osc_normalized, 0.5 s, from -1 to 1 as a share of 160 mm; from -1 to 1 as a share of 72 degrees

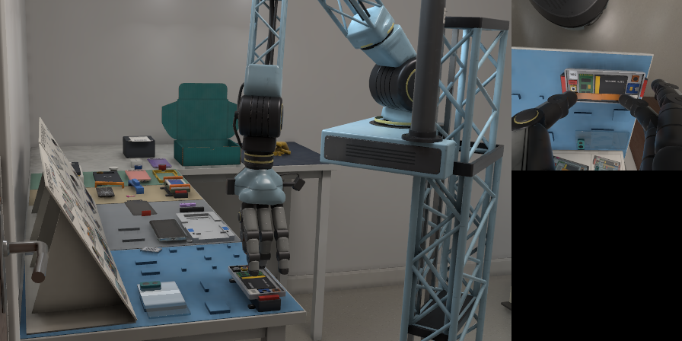R 171 525 890, 1 1 -100, -75 66 0, 69, tips 0 -45 176, 30 95 176, 0 48 178, -30 94 176. Base. Camera -504 1652 1336, 50 -84 -21, -85 -52 3

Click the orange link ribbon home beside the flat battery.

[-0.003, 0.001, -0.096, 0.020, 0.032, 0.003, 0.28, 0.000, 0.000, 0.000, 0.000, 0.000, 0.000, 0.000, 0.000, 0.000, 0.000, 0.000, 0.000, 0.000, 0.000, 0.000]
